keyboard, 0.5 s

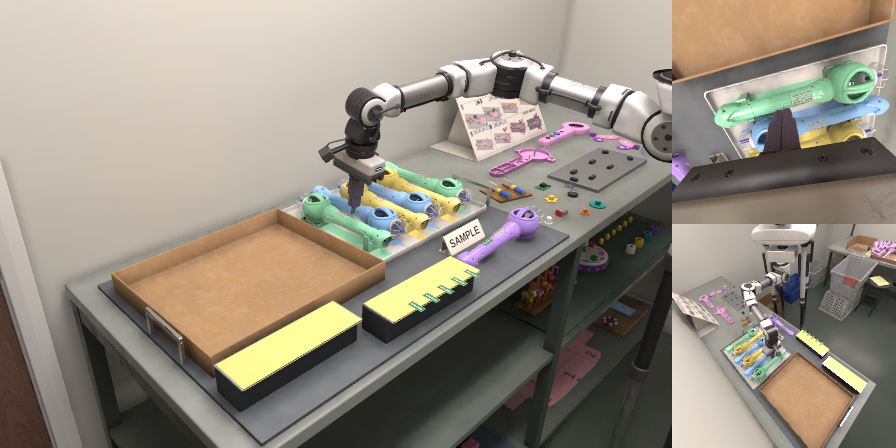R 39 553 1178, -9 99 11, -68 -14 72, 0. Base. Camera 663, 0 46 89, 100 0 0

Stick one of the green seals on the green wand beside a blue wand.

> d3 f14 s5 k4 l4
